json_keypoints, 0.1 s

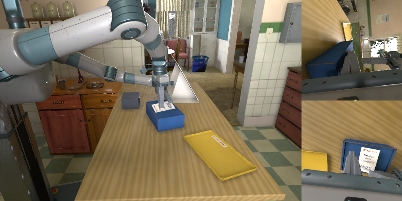R 641 -99 129, 4 1 -100, -7 100 1, 0. L 723 13 92, 3 -98 -17, 1 -17 98, 0. Base. Camera 408 -941 523, 19 90 -39, 97 -22 -3
{"right": {"points": [636.9, -99.6, 248.9, 642.0, -108.6, 129.0, 640.6, -88.7, 129.1]}, "left": {"points": [719.8, 130.9, 113.0, 723.6, 11.1, 102.0, 723.4, 14.6, 82.3]}, "base": [0.0, 0.0, 0.000]}

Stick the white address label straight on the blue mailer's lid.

{"right": {"points": [636.0, -92.0, 246.5, 641.0, -101.0, 126.5, 639.6, -81.1, 126.6]}, "left": {"points": [720.5, 131.6, 113.2, 724.3, 11.8, 102.2, 724.1, 15.3, 82.5]}, "base": [0.0, 0.1, 0.000]}
